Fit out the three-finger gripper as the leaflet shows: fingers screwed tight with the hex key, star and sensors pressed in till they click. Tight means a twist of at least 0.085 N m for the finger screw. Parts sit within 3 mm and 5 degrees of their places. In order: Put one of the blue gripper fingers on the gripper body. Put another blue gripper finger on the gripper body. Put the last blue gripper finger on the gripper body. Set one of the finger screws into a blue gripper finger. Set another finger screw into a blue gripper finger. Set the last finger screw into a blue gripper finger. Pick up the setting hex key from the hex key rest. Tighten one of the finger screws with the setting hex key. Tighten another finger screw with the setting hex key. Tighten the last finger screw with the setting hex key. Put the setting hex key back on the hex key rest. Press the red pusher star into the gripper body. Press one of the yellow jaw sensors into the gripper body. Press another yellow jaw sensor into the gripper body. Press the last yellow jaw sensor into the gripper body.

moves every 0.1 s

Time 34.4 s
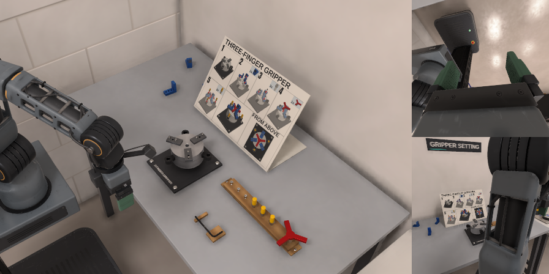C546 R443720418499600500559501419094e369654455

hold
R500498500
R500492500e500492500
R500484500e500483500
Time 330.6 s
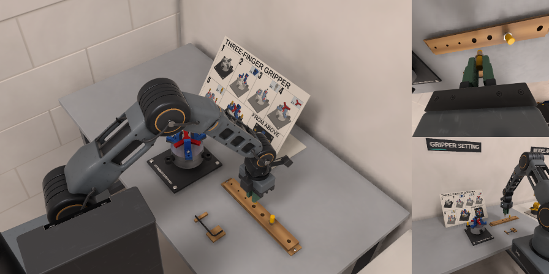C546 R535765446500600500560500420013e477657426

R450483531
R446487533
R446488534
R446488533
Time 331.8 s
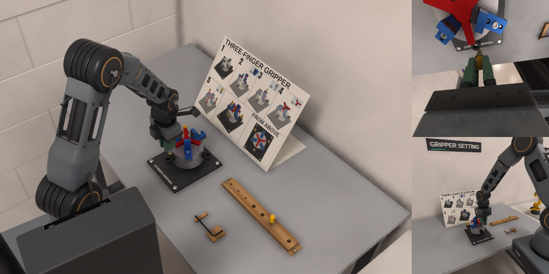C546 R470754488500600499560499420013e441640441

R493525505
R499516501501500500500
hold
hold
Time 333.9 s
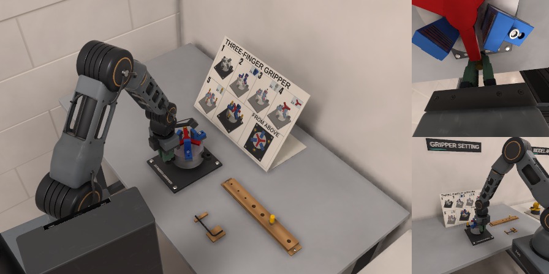C546 R468767490500600500560500420013e445647449

R500508500
R500510500
R501500501
R501500500
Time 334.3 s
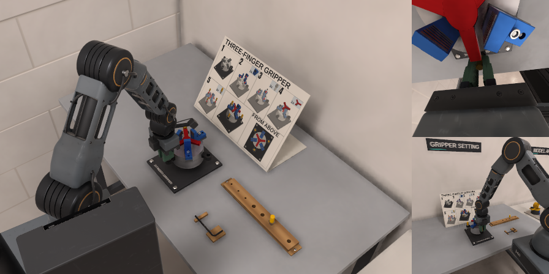C546 R468768490500600500560499420013e445647449

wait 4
R501499500
R501497500
hold
hold
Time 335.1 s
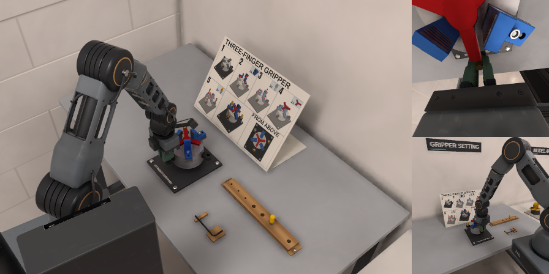C546 R468768490500600500560500420013e445647449

hold
R500500500
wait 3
R500500500500500500514
hold
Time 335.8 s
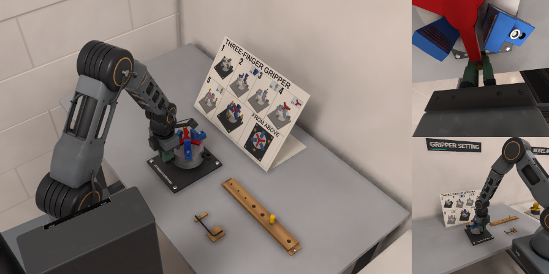C546 R468768490500600500560500420013e445647449

hold
hold
hold
hold
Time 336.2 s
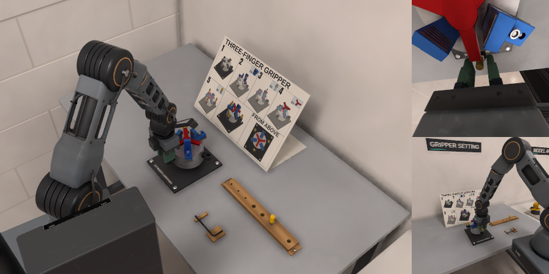C546 R468768490500600500560500420027e445647449

R500495500
R501483500
R504472497500501500500
R513467492500505500500
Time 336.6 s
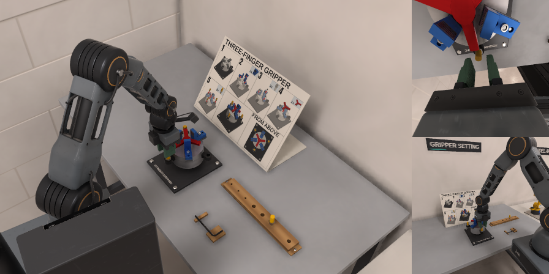C546 R469759489500600500559500419027e443643445

R525473485500509500500
R537491476500513501500
R545506470500516501500
R549511468499518500500
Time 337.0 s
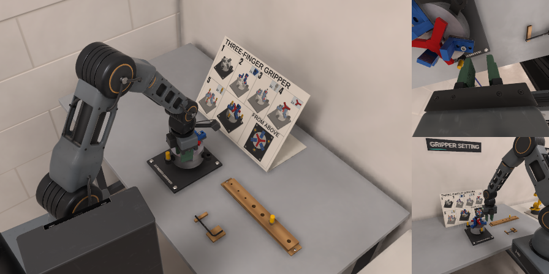C546 R483755480499600500544501410027e448641438

R549512468499518499500
R548512468500518499500
R549512468500518500500
R549512468499518500500
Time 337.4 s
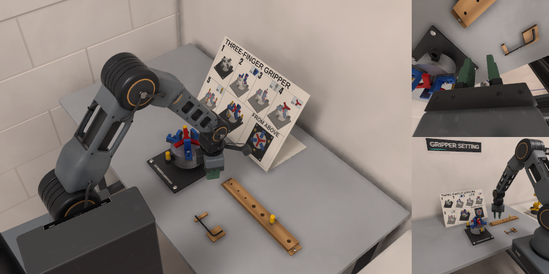C546 R507761464499600500515500401027e460646434

R548512469499518499500
R548512469500518499500
R549513468500518499500
R549513468500518500500
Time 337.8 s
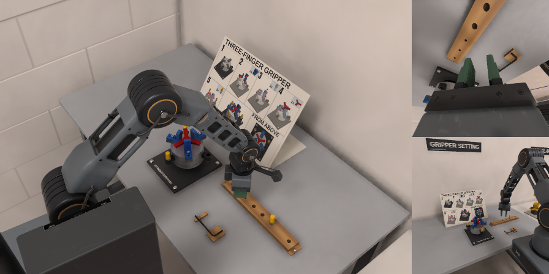C546 R528766449499600500488500401027e473653428

R548512469500517500500
R546511470499517499500
R541510473499515499500
R531508480500511499500
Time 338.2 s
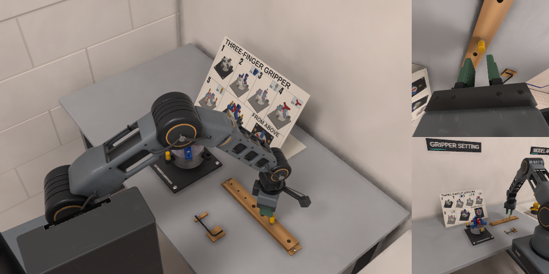C546 R546770437499600500465499406027e484664422

R520506487500507500500
R509503495500504500500
hold
R500500500
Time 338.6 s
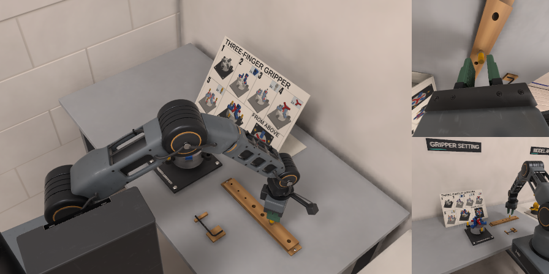C546 R550771435499600500460499408027e487668420

hold
R500503500
R499509500
R499515500499499499500
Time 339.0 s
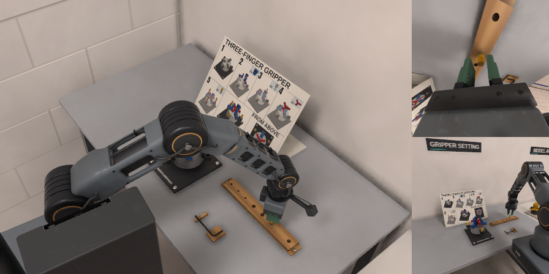C546 R549774435499600500460499408027e487668421

R500516500
R499513500
R500506500
R500501500
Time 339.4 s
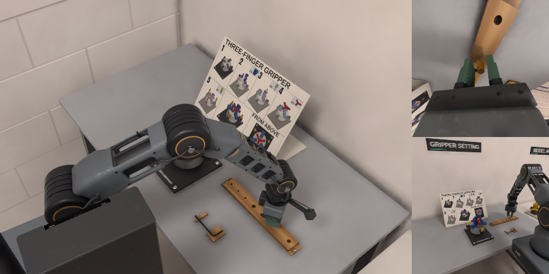C546 R549778435500600499461499408027e489671421

hold
R500500500500500500474
hold
hold
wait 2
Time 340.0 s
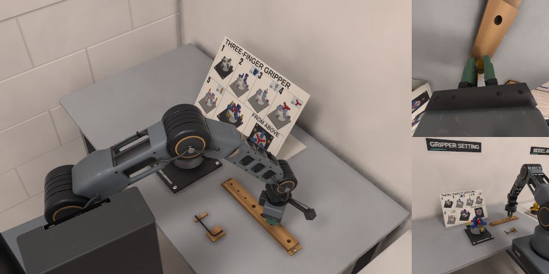C546 R549778435500600499461499408014e489672421

hold
hold
hold
R500488500
R498476503
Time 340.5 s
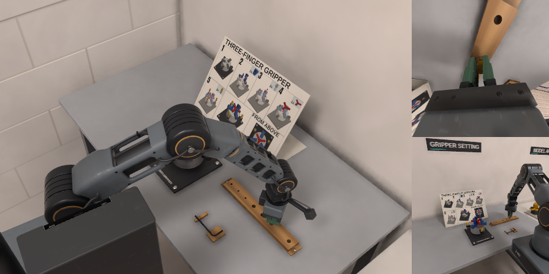C546 R550777435500600499461499408013e488670421

R489472514
R478476527
R470482538500500500500
R465488544
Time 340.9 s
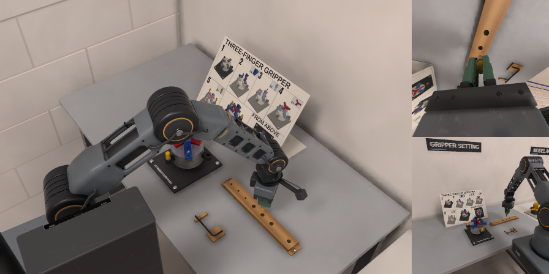C546 R541766445500600499461499408013e481661426

R463490547
R462490547
R463490547
R463491547
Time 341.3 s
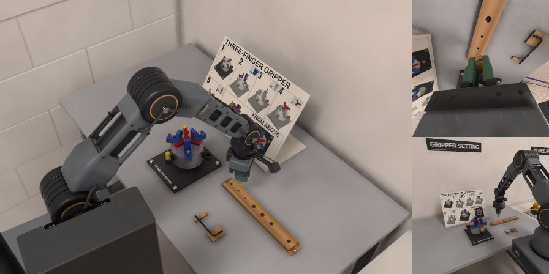C546 R525762466501600499461499408013e471655435

R463491547
R462490547
R464491546
R468494542
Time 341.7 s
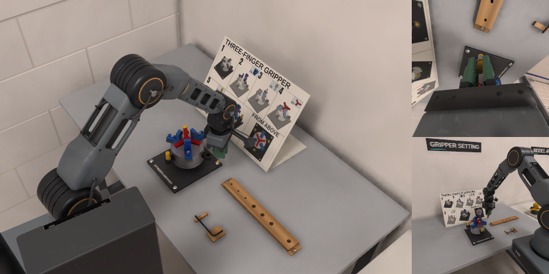C546 R509758486501600498461499408013e462653444

R478504528
R489514513
R497512504
hold
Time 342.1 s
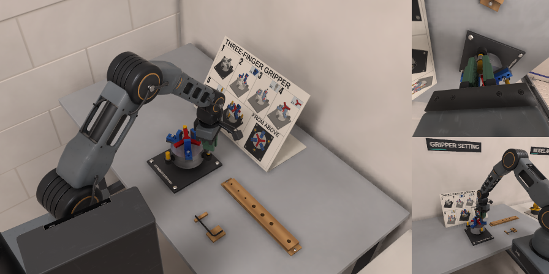C546 R503761494500600499461499408013e460655448

R500500500
hold
hold
R500500499
R499502497
